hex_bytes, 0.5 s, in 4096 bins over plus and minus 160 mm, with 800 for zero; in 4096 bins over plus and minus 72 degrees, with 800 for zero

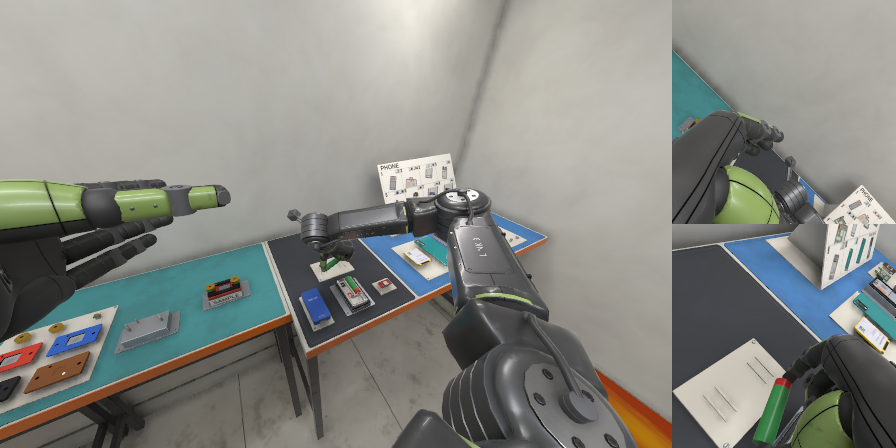R -11 463 529, -13 98 12, 68 0 74, 40, tips 15 11 124, 15 85 125, 6 45 63, -10 42 56, -22 42 51. L -133 77 172, 58 14 80, 81 -22 -55, 96, tips 15 12 123, 21 -106 124, 4 -106 125, -13 -107 122, -28 -104 102. Camera 537, 0 52 85, 100 0 0

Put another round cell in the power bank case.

6A57C57A479F71DBBEBED800800800800800800800800800800800800800800800800800800800800800000800800800800800800800800800800800800800800800
